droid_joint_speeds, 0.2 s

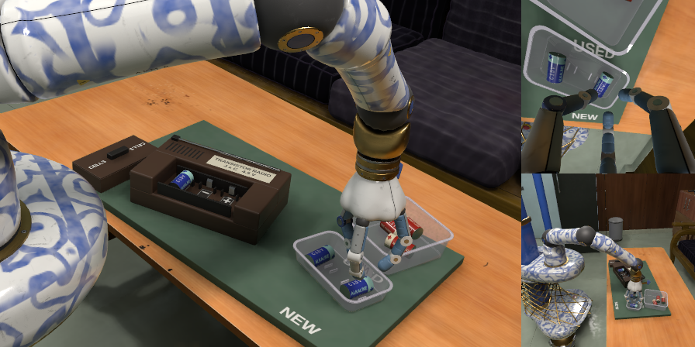R joints 28 68 41 83 -61 52 123, 599 -47 534, 2 -11 -99, 5 -99 11, 36, tips 0 -26 146, 23 13 147, -22 13 146. Torso joints 317. Base. Camera 29 -635 1164, 45 72 -53, 87 -48 10

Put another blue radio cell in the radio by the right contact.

[0.00, 0.02, 0.00, -0.03, 0.02, 0.02, 0.00, 0.75, 0.000, 0.000, 0.000, 0.000, 0.000, 0.000, 0.000, 0.000, 0.000, 0.000, 0.000, 0.000, 0.00]
